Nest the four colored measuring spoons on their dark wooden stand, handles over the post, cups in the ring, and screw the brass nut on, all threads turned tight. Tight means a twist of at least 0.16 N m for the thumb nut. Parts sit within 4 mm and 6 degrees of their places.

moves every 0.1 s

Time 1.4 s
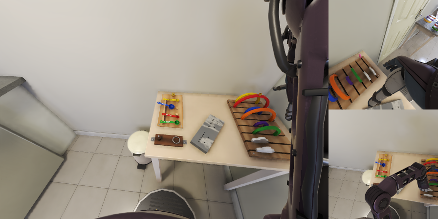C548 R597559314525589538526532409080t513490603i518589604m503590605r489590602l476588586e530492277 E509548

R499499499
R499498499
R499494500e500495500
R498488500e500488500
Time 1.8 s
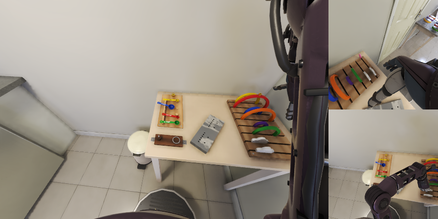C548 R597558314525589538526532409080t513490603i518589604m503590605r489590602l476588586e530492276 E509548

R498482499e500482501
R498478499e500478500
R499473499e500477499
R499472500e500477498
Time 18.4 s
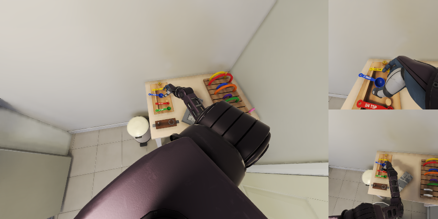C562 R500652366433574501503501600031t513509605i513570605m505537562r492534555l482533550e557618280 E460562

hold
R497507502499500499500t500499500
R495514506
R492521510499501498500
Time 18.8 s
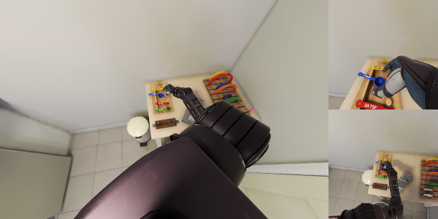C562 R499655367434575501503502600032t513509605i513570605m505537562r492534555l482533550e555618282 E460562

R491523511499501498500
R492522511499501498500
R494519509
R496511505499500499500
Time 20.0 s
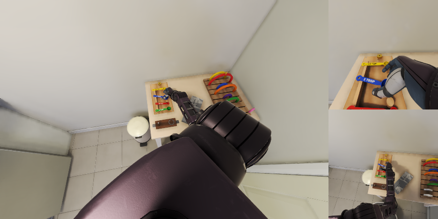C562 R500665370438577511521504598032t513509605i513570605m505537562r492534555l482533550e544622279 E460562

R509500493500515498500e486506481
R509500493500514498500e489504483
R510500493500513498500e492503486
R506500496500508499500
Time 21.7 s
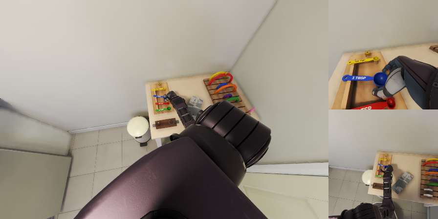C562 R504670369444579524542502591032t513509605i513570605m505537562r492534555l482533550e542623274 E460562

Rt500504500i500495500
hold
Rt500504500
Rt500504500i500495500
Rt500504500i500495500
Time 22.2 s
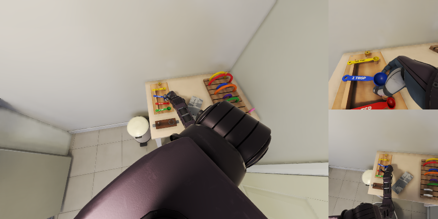C562 R504670369444579524542502591024t513513605i513563606m505537562r492534555l482533550e542623274 E460562

Rt500504500i500495500
Rt500500499i500499500
Rt500505499i500495499m500500499r500500499
Rt500507499i500493499m500500497r500500497l500500498
Rt500508499
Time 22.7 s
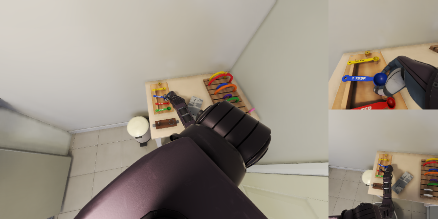C562 R504670369444579524542502591021t513515604i513561605m505537561r492534554l482533550e542623274 E460562

Ri500493499m500500497l501500498
Rm500500497r500500498l501500498
Rr500500498
Rm500500497r500500498l500500498
hold
Rr500501498l501500501
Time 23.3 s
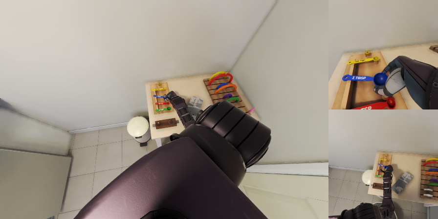C562 R504670369444579524542502591021t513515604i512561605m505537556r492534550l483533546e542623274 E460562

hold
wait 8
R499493500e507499502
R499485499e513497502
R500476496e515497499
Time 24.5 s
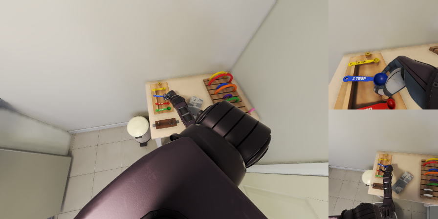C562 R504667369444579525542502591021t513515604i512561605m505537555r492535550l483533547e544623274 E460562

R502472491
R504474477500497500500
R506480463500494499500
R508489452500492499500
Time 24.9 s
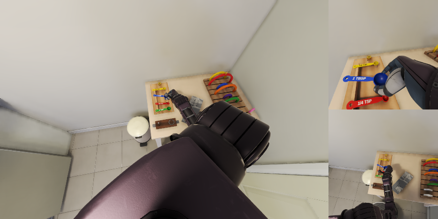C562 R506658360443579522539502592021t513515604i512561605m505537555r492535550l483533547e551622267 E460562

R509496449500491499500
R509500448500491499500
R508501450500491499500
R507500453500491499500e528480467
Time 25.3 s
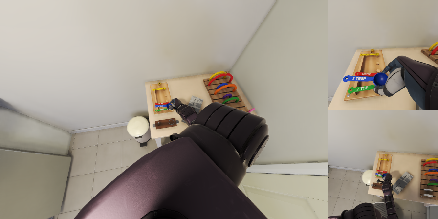C562 R510657340442580516528501596021t513515604i512561605m505537555r492535550l483533547e562616252 E460562

R507500457501492499500e526479472
R506501464501494499500e520481476
R505502469500495499500e514484479
R503502476
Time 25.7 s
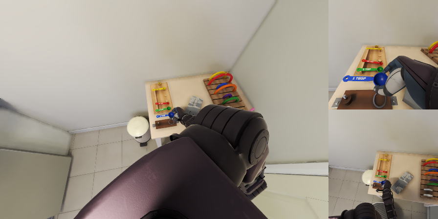C562 R513657325443581511519500598021t513515604i512561605m505537555r492535550l483533547e570609241 E460562

R502503482500498500500
R500503490
hold
hold
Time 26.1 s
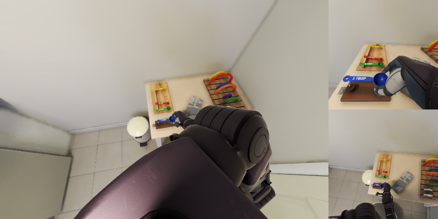C562 R514658320442581510517500598021t513515604i512561605m505537555r492535550l483533547e571606237 E460562

R499500500
hold
R499503500500499500500
R498509502502498502500
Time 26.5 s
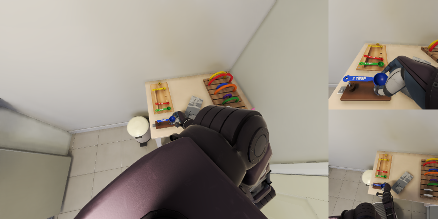C562 R514659320442581510516500599021t513515604i512561605m505537555r492535550l483533547e571606238 E460562

R498512502503498502500
R499513502503498502500
R499509501
hold
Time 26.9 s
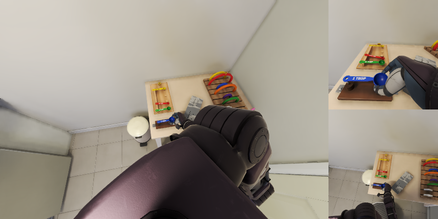C562 R514663320439579511514497599021t513515604i512561605m505537555r492535550l483533547e571607239 E460562

R498501500
hold
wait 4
R498500501
hold
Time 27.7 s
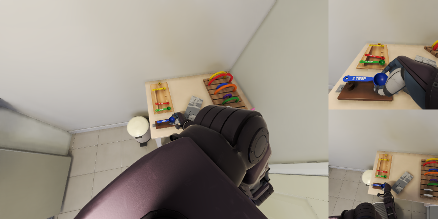C562 R513663320440579511514497599021t513515604i512561605m505537555r492535550l483533547e571607239 E460562

hold
hold
R499501499
R499502499
R499504499
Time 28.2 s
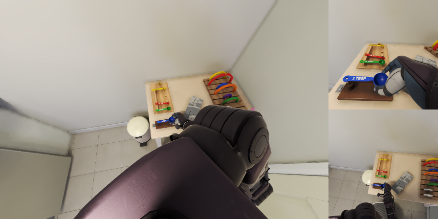C562 R513663320440579511514497599021t513515604i512561605m505537555r492535550l483533547e571607239 E460562

R499505500
R499506500
R499507500
R499508500
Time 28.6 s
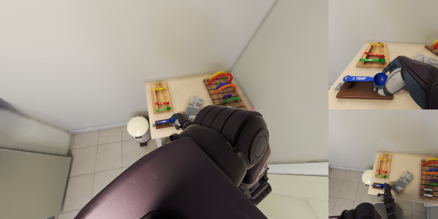C562 R513666320440579511514497599021t513515604i512561605m505537555r492535550l483533547e570608240 E460562

R499508500
R499508500
R498507500
hold
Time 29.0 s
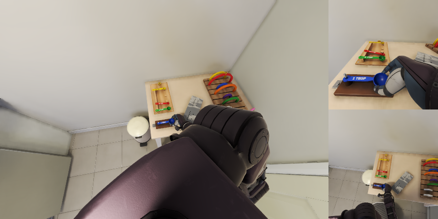C562 R513669320440579511514497599021t513515604i512561605m505537555r492535550l483533547e569609240 E460562

R499502501
hold
R499500500
hold
Rt500503500i500497500
Rt501500500i500499500
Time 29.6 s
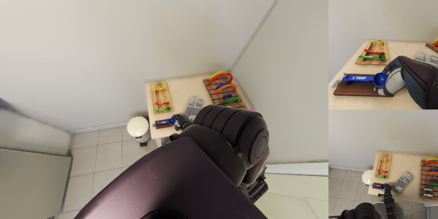C562 R513669320440579511514497599022t513515604i512562606m505537555r492535550l483533547e569609240 E460562

Rt500498500i500502500
Rt500496500i500504500
Rt499495500i500505500
Rt500497500i500505500m500500501r500500501l500500501
Rt500499500m500500504r500500502
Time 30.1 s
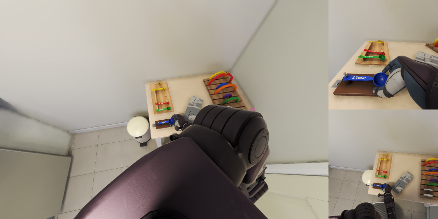C562 R513669320440579511514497599028t513510604i512567606m505537556r492535550l483533547e569609240 E460562

Ri501501500m500500505r500500503l500500502
R499495500m500500505r499500503
R499487501
R498479507500498500500m500500502r500500502l500500501
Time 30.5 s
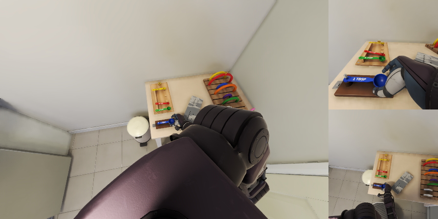C562 R513667320440579511514497599029t513511604i513568606m505537561r491534553l483533549e570608240 E460562

R497476517499496500500
R495480529499491499500
R494488537498486498500r500500501
R493497540498483498500
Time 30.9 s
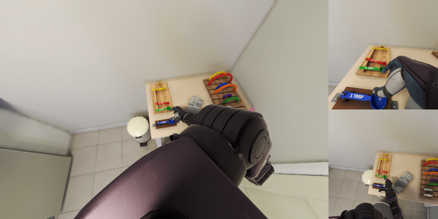C562 R512660330440580503503498600029t513511604i513568606m505537562r492534554l482533550e579606256 E460562

R494501539497483498500
R495505533498485498500r500499501
R497510522499489498500
R499511511500494499500
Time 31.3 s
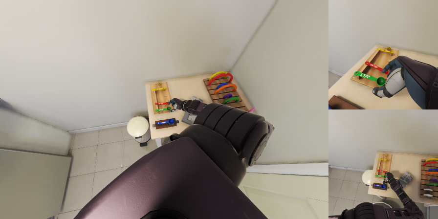C562 R510662342442581489482501598029t513511604i513568606m505537562r492534556l482533550e584597283 E460562

hold
R499501500
R499500499
hold
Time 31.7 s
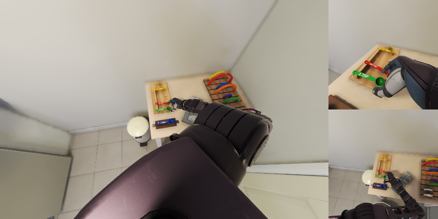C562 R510663343443581488480501598029t513511604i513568606m505537562r492533556l482533550e584597287 E460562

hold
hold
R498506502t500503500i500498500
R496512503t500507499i500493499m500500498r500500498l500500499
R496514503t500502500i500498500m500500501r500501500l500500501
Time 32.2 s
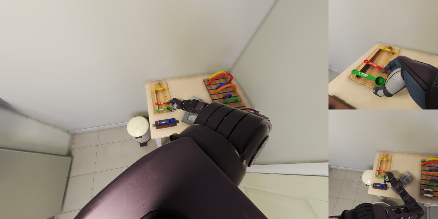C562 R510666344443581488480501598025t513513604i513565606m505537562r492533555l482533550e583598288 E460562

R497512501t500507499i500494499m500500499r500501499l500500499
R498507499t500499500i500501500m500500501r500500501l500500501
hold
R499500499
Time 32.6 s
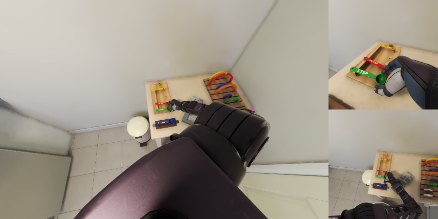C562 R509669344443581488480501598022t513516604i513563605m505537562r492534555l482533550e581599288 E460562

hold
hold
Rt500504500i500495500
hold
Rt500504500
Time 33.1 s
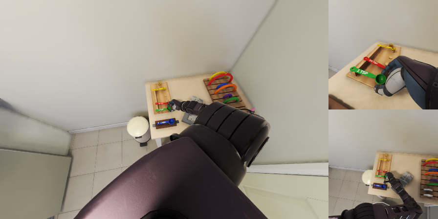C562 R509669344443581488480501598018t513517604i513560605m505537562r492534556l482533550e581599288 E460562

Rt500503500i500496500
Rt500503500i500496500
Rt500503500i500496500
Rt499500500
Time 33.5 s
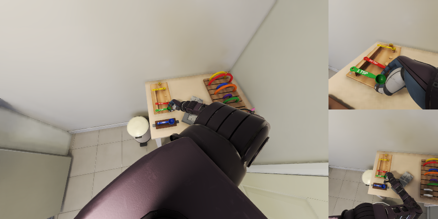C562 R509669344443581488480501598015t513519604i513557606m505537562r492534556l482533550e581599288 E460562

Rt500503500i500496499r500500499l500500499
Rt500506499i501493498m500500497r500500497l500500498
Rt501507499l501500498
Rt501508499i501493499l501500498
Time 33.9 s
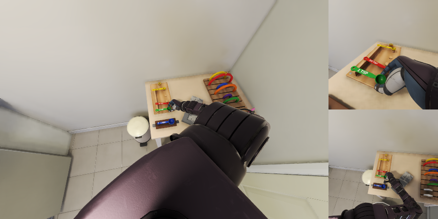C562 R509669344443581488480501598014t513520604i513556605m505537560r492534553l482533549e581599288 E460562

Rm500500497r500500498l501500498
Rr500500498l500500498
Rm500500497r500500498l500500498
hold
Rm500500498r500500498l501500501
hold
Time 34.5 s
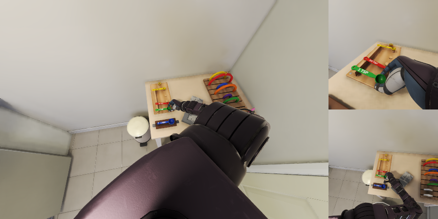C562 R509669344443581488480501598013t513520605i513556606m505537555r492533550l483533547e581599288 E460562

hold
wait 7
R499492500
R499483499
R501474493
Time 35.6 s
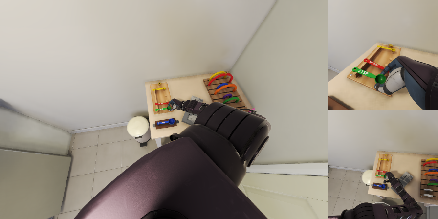C562 R509666344443581488480501598013t513520605i513556606m505537555r492533550l483533547e582598287 E460562

R502470483
R503476469
R505486459500501501500
R506494457501502500500
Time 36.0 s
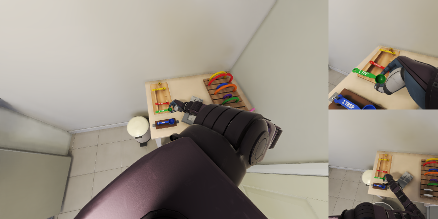C562 R511657334443581488481501598013t513520605i513556606m505537555r492533550l483533547e588596276 E460562

R505498462
R503502470
R502504478
R501503489
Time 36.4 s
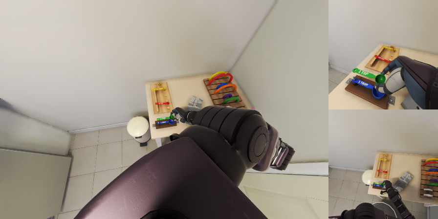C562 R513657321443581490482500598013t513520605i513556606m505537555r492533550l483533547e589596262 E460562

R500501496
hold
hold
R497505501499497501500
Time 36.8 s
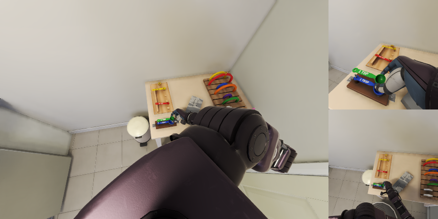C562 R514657320443581489482500598013t513520605i513556606m505537555r492533550l483533547e589595261 E460562

R497509501498494502500
R498510502498494502500
R499508502
R499505501
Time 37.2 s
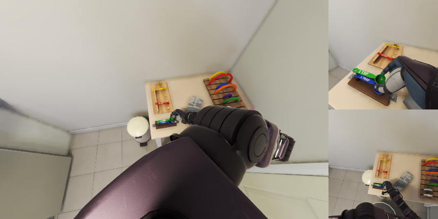C562 R513661320442580484476502597013t513520605i513556606m505537555r492533550l483533547e590594268 E460562

R499502500500499500500
R499500500
hold
hold
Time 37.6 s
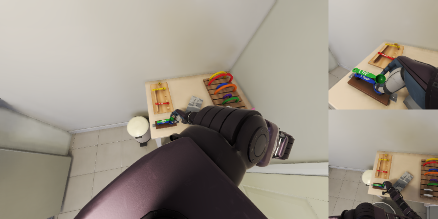C562 R513661320442579483475502597013t513520605i513556606m505537555r492533550l483533547e590593270 E460562

R499501500
R499502500
R499503500
R499505500
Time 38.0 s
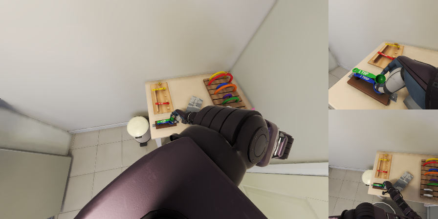C562 R513662321442579483475502597013t513520605i513556606m505537555r492533550l483533547e590594270 E460562

R499507500
R498508500
R498508500
R499508500
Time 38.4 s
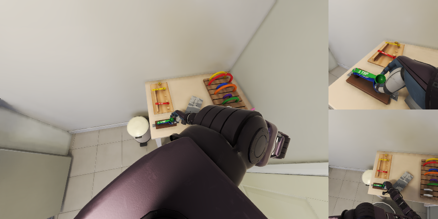C562 R513665321442579483475502597013t513520605i513556606m505537555r492533550l483533547e589595270 E460562

R499506500
hold
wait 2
Rt500503499i500496499
Rt501500500i500499500
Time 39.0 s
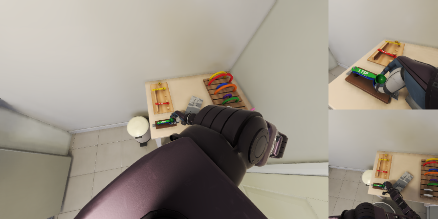C562 R513666321442579483475502597014t513520605i513556606m505537555r492533550l483533547e589596271 E460562

Rt500498500i500502500
Rt500496500i500505500
Rt500496500
Rt500497500i500504500m500500501r500500501
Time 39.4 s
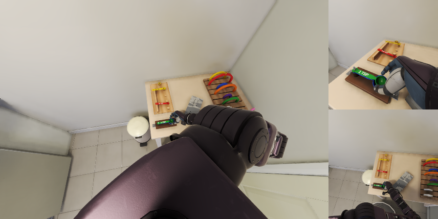C562 R513666321442579483475502597020t513516605i513561606m505537555r492533550l483533547e589596271 E460562

Rt499500500m500500504r500500502l500500501
Rm500500505
R499496500m500500505r500500502l500500502
R499487501
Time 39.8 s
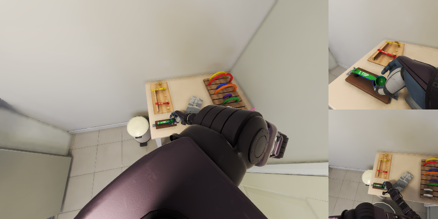C562 R513665321442580483475502597020t512516605i513562606m505536560r492533552l483533549e589595271 E460562

R498482509m500500502r499500502
R495483522500501500500l500500501
R492488536500503500500m500500501r500500502
R491494545501504499500
